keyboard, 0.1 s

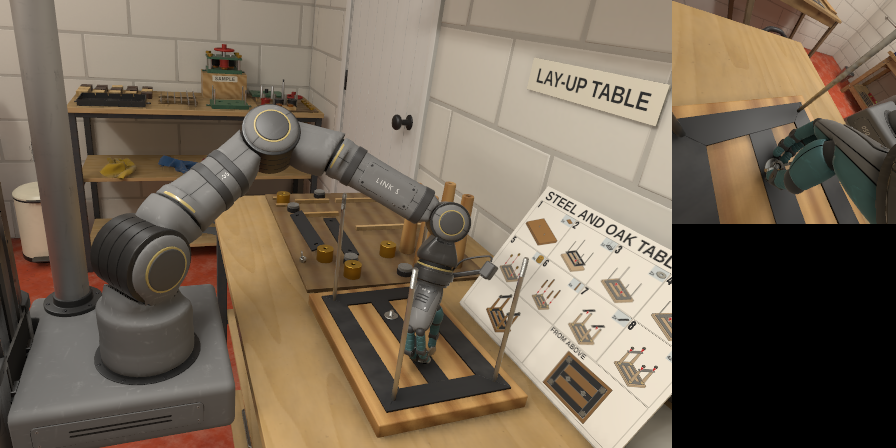R 197 518 695, 25 96 15, -62 27 -73, 17, tips 13 24 104, 20 54 106, 6 54 105. Base. Camera 571, 4 40 92, 100 -9 0

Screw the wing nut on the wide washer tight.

> r6 q12 thumb 1 -4 0 index -1 3 0 middle 0 3 0
